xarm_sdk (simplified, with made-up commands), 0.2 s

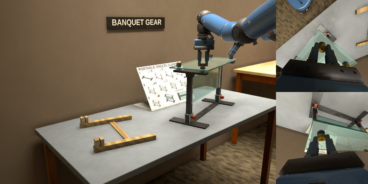R 538 -685 348, 45 23 -86, -46 89 0, 26. L 560 -208 344, 0 0 -100, 89 45 0, 25. Base. Camera 132 1030 532, 54 -80 -25, -83 -55 -2
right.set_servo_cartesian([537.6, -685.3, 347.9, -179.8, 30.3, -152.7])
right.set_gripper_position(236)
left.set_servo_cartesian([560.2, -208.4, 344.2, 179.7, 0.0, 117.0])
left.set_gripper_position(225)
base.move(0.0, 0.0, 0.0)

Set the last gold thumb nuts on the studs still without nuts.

right.set_servo_cartesian([537.8, -685.6, 346.5, -179.8, 30.2, -152.7])
right.set_gripper_position(4)
left.set_servo_cartesian([560.6, -208.4, 341.8, 179.6, 0.0, 117.0])
left.set_gripper_position(2)
base.move(-0.2, 0.0, 0.0)
